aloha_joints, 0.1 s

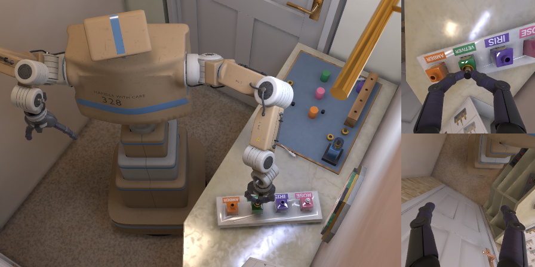R joints 158 28 -111 111 -84 59 75, 282 -226 1210, 0 0 -100, 0 100 0, 126, tips 0 -74 146, 0 74 147. L joints -47 136 24 93 -54 27 32, 402 452 959, 1 0 -100, 15 99 0, 8, tips 0 12 145, 0 -13 146. Torso joints 507. Base. Camera 1000 289 2571, -47 -2 -88, -1 100 -2
[-0.828, 2.375, 0.417, 1.621, -0.937, 0.464, 0.557, 0.06, 0.000, 0.012, 0.145, 0.000, -0.013, 0.146, 2.765, 0.485, -1.944, 1.945, -1.463, 1.024, 1.310, 1.00, 0.000, -0.074, 0.146, 0.000, 0.074, 0.147, 0.507, 0.000, 0.000, 0.000]

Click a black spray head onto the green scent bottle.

[-0.844, 2.376, 0.418, 1.616, -0.927, 0.459, 0.558, 0.00, 0.000, -0.011, 0.133, 0.000, 0.021, 0.126, 2.765, 0.484, -1.944, 1.943, -1.464, 1.024, 1.309, 1.00, 0.000, -0.074, 0.146, 0.000, 0.074, 0.147, 0.507, 0.000, 0.000, 0.000]
